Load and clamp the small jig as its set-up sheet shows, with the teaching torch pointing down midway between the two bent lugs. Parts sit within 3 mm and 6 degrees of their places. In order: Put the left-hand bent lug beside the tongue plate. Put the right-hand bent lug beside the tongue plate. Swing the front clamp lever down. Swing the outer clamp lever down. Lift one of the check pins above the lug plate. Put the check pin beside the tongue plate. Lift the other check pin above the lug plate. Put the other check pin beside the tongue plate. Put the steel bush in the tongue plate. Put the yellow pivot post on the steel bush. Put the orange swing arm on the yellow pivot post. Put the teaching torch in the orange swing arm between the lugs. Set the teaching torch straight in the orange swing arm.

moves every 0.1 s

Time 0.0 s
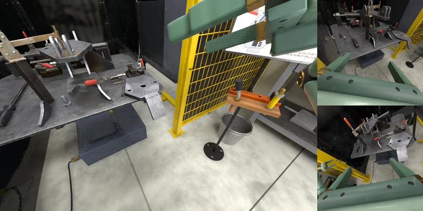C541 R515515300425545549565531570110e597534311 L349550257508542590599510486110e383578172 E480541

hold
R501497499 L500497499
R501491498e507490493 L501491498e500488493
R501484497501500500500e512482487 L501483498501500500500e501478488
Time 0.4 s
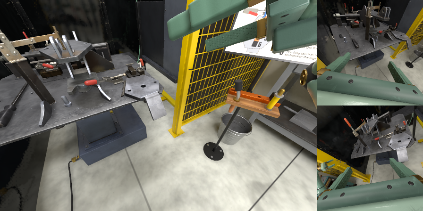C541 R514514300426545549565531570110e598534310 L349549258508542590599510486110e382578172 E480541

R502478496e512478486 L501476497e501471488
R501474498e510476487 L501474498e499469490
R500473500e507476489 L500474500e498470492
R500476500e506478490 L500477500e499473493
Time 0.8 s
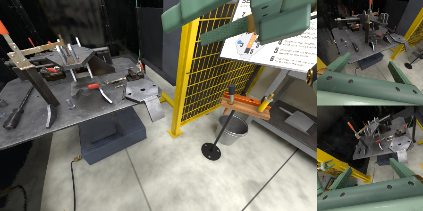C541 R513512305425545549565530570110e600533310 L347548262508541591599510486110e380574173 E480541

R500481499e506482491 L500480499e501476493
R501480499e505483491 L500480499e501476494
R501478500e505480491 L500478500e500474494
R500480500e505481491 L500480500e501475494
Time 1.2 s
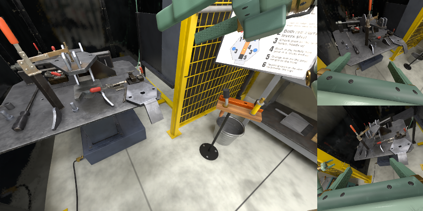C541 R511513310425545549565530570110e600534311 L345548267508541591599510486110e378572175 E480541

R500481500e505482491 L501481500e501475494
R500479501e505480491 L500479500e500473494
R500480501e504480492 L500480500e500473494
R500483501e504483492 L500483500e501475494
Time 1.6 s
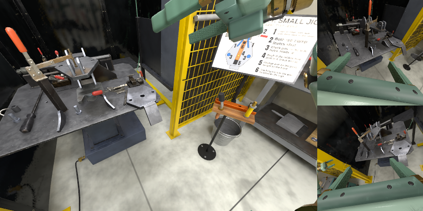C541 R509514315425545549565530570110e601535312 L344549272509541591599510486110e377570177 E480541

R499488501e505487493 L500489501e501480495
R500495501e504493495 L500496501499500500500
R500500501499500500500
hold
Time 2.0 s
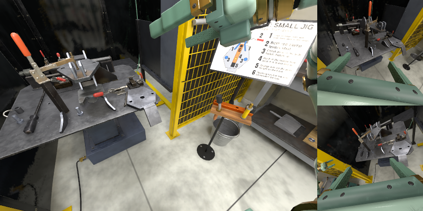C541 R508516317425546549564531570110e602536311 L343552274509542590599510486110e376568177 E480541

hold
L500498499
hold
R500501502
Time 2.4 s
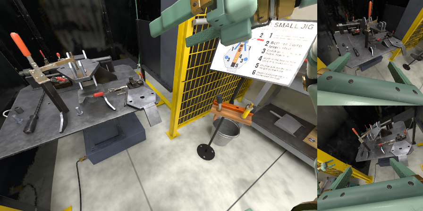C541 R508516317425545549564531570110e602535311 L343552274509542590599510486110e376568177 E480541

R499505506500498499500
R499512512500496497500
R499521519500494495500
R498529526501492495500
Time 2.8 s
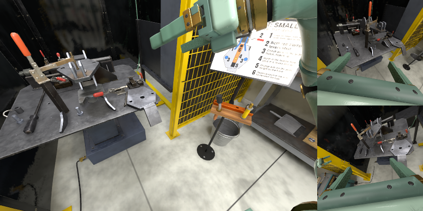C541 R508523323425549543561527575110e603540311 L343552274509542590599510486110e376568177 E480541

R499537531501491495500
R502546534502491495500
R506554535502491495500
R510561534503492495500
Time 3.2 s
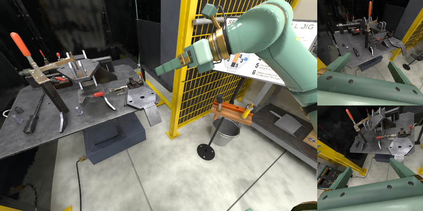C541 R509545338423555533551521583110e609552306 L343552274509542590599510486110e376568177 E480541

R515568532504492494500
R519571528505493494500
R523571523505495494500
R527567517505496494500
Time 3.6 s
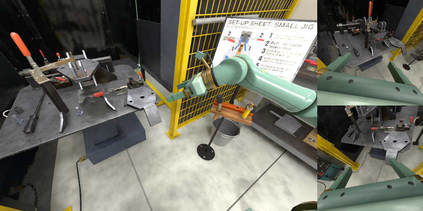C541 R517576350425559529543510589110e616560297 L343551274509542590599510486110e376568177 E480541

R527560511505497494500
R526552507505498494500
R521540504504499494500
R516528501503499496500
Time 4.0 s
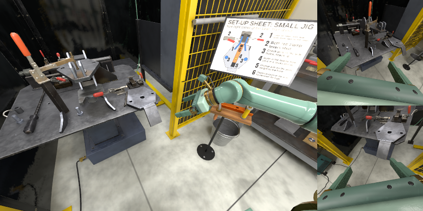C541 R527596353429563531541501591110e621561290 L343551274509542590599510486110e376568177 E480541

R509514500502499498500
R503504500
hold
hold
hold
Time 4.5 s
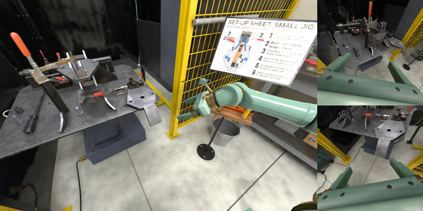C541 R529599353429564531540499592110e622561289 L343551274508542590599510486110e376568177 E480541

hold
hold
R500499499
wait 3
L501503500499499500500
L504514504496497499500
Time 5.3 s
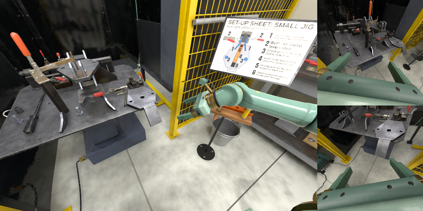C541 R529598353429564531540499592110e622561289 L343553274507543590599510487110e376568177 E480541

L508531508490494497500e502506500
L514547511486491496500e504510500
L520558513484488497500e506512499
L527561512484486498500e506512499
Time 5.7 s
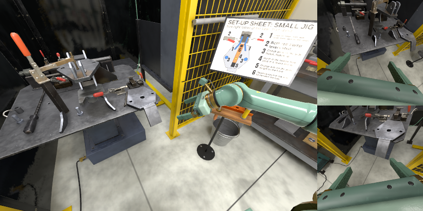C541 R529598353429564531540499592110e622561289 L350575280497561579600503501110e378572177 E480541

L533558509487486498500
L538548508493487499500
L540538507497488499500
L539527505501491499500e508511497
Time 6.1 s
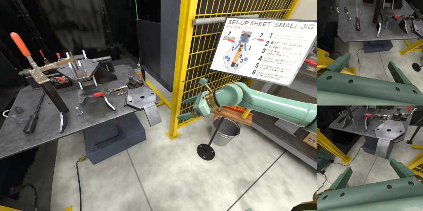C541 R529598353429564531540499592110e622561289 L366595283484568571598502520110e382579176 E480541

L534517504503494499500e506507496
L524509502503496498500e504505498
L512504501
L504501500
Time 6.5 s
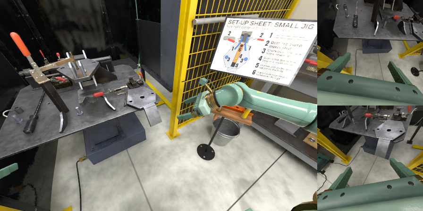C541 R529598353429564531540499592110e622560289 L375599284481566572597500525110e384581174 E480541

hold
hold
hold
L500500500 E507500
E529500
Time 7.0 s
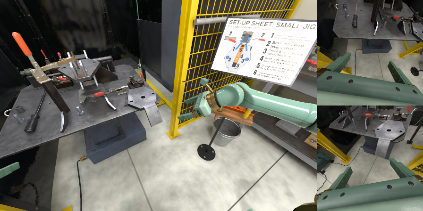C541 R531598352430564532541499591110e623560287 L376599286483566573597500523110e383581176 E481541

E561501
E591501
E609501
E609501
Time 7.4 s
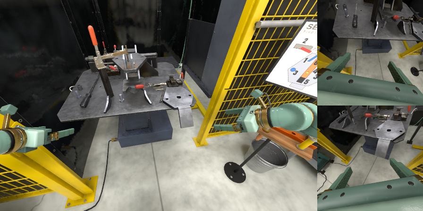C541 R575598332447564556573499569110e636560237 L407598329511566574599500485110e372581224 E503541

E589501
E555500
hold
hold
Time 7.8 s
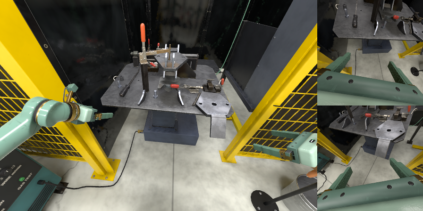C541 R598598311463564568587499549110e634560204 L435598349529566569592500461110e375581256 E517541

hold
hold
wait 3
B501500500
B503499501
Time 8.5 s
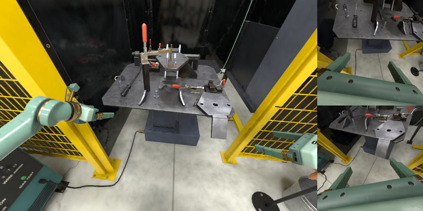C541 R599598310463564568587499549110e634560203 L435598349529566569592500461110e375581257 E517541

B506498502
B509497503
B511496503
B513495503
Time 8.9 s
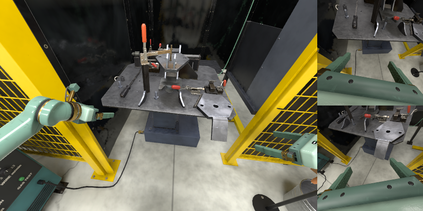C541 R599598310463564568587499549110e634560202 L435598349529566569592500461110e375581256 E517541

B515494504
B517494505
B519493506
B521492506
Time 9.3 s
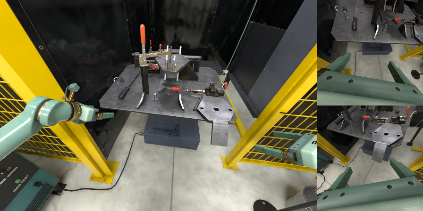C541 R599598310463564568587499549110e634560201 L436599349529566569592500461110e375581256 E517541

B524492507
B525491507
B526491508
B528490508
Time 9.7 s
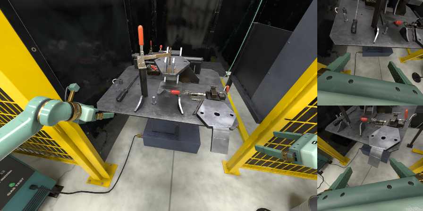C541 R599598310463564568587499549110e633560201 L435598349529566569592500461110e375581256 E517541

B529490508
B530490509
B531489509
B532488509
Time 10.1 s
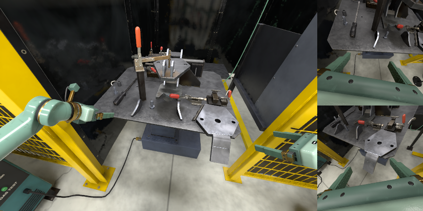C541 R599598310463564568587499549110e633560201 L436598349529566569592500461110e375581256 E517541

B532489509
B532489509
B532488510
B533488510
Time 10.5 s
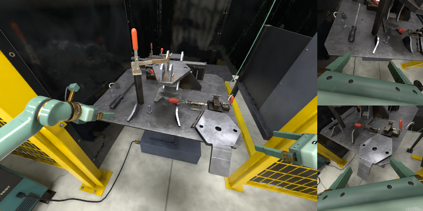C541 R599598310463564568587499549110e633560201 L435598349529566569592500461110e375581256 E517541

B532489509
R500499500 B531489509
B531489509
B530489508
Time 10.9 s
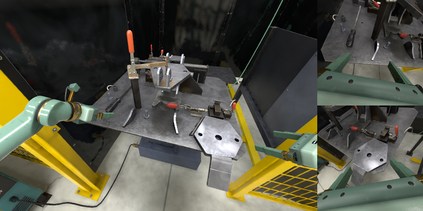C541 R599598310463564568587499549110e633560201 L435598349529566569592500461110e375581256 E517541

B529490508
B528490508
B526491508
B525491507
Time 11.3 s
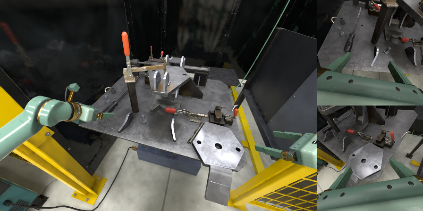C541 R599598310463564568587499549110e633560201 L435598349529566569592500461110e375581256 E517541

B524492507
B522492506
B519493506
B517494505
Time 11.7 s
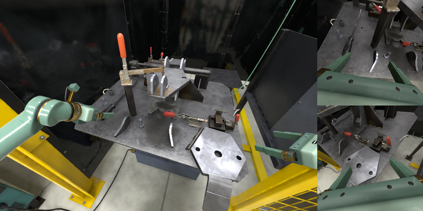C541 R599598310463564568587499549110e633560202 L435598349529567569592500461110e375581256 E517541

B516494504
B514495504
B511496503
B508497502
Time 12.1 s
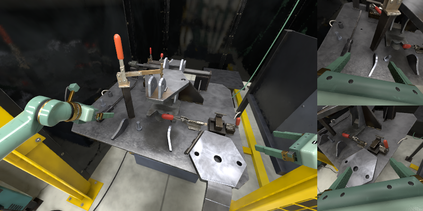C541 R599598310463564568587499549110e634560202 L435599349529566569592500461110e375581256 E517541

B506498502
B504499502
hold
hold
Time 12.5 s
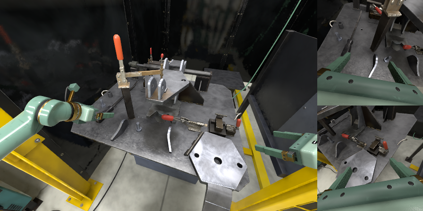C541 R599598310463564568587499549110e634560203 L435599349529566569592500461110e375581257 E517541

hold
hold
hold
B501496499
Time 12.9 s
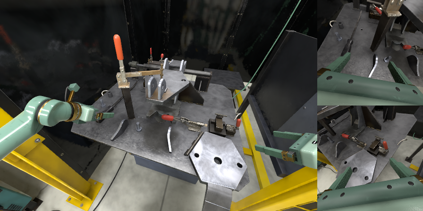C541 R599598310463564568587499549110e634560203 L436599349529566569592500461110e375581257 E517541

B502486496
B503479493
B503482494
hold
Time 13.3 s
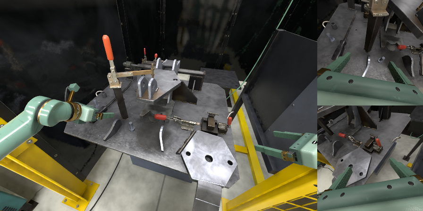C541 R598598310463563568587500549110e632560203 L435598349529567569592500461110e373581257 E517541

hold
hold
hold
hold
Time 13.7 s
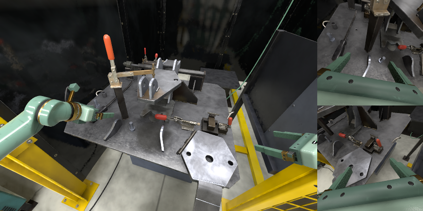C541 R599598310463564568587499549110e634560203 L435598349529566569592500461110e375581257 E517541

hold
hold
hold
hold
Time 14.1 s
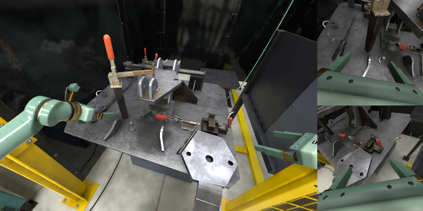C541 R599598310463564568587499549110e634560203 L435598349529566569592500461110e375581257 E517541

L497490496496500502471
L493480492492501504460
L493477489489501505460
L494480490488500505470
